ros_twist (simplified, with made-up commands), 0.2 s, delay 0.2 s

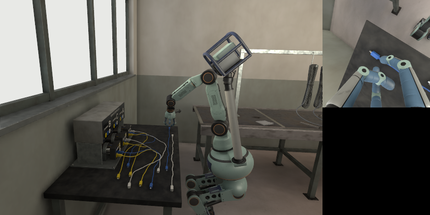R 355 -213 51, 1 -41 -91, 2 91 -41, 29, tips 0 29 102, 17 9 147, -16 9 147. Base. Camera 343 1421 599, 5 -97 -24, -100 -6 3

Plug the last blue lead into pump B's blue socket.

twist: {linear: {x: 0.000, y: -0.015, z: -0.021}, angular: {x: 0.00, y: 0.00, z: 0.00}}
gripper: {position: 0.029}
thumb: {thumb_x: 0.000, thumb_y: 0.000, thumb_z: 0.000}
index: {index_x: 0.000, index_y: 0.000, index_z: 0.000}
middle: {middle_x: 0.000, middle_y: 0.000, middle_z: 0.000}
cmd_vel: {linear: {x: 0.000, y: 0.000}, angular: {z: 0.00}}
